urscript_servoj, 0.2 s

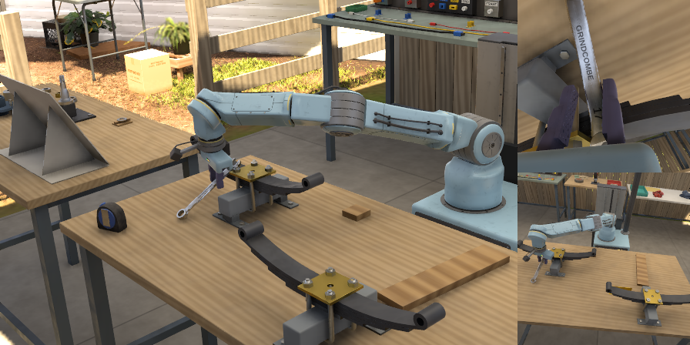R joints 11 68 -69 52 20 102 103, 611 -391 89, -8 -13 -99, -21 -97 14, 29. Torso joints 477. Camera 1645 1115 824, -57 -73 -37, -77 64 -7
servoj([0.1928, 1.1811, -1.1985, 0.9082, 0.3575, 1.7748, 1.8032])
rq_move(153)
set_torso([0.477])

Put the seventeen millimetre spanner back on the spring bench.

servoj([0.1912, 1.1827, -1.1981, 0.9124, 0.3608, 1.7693, 1.8038])
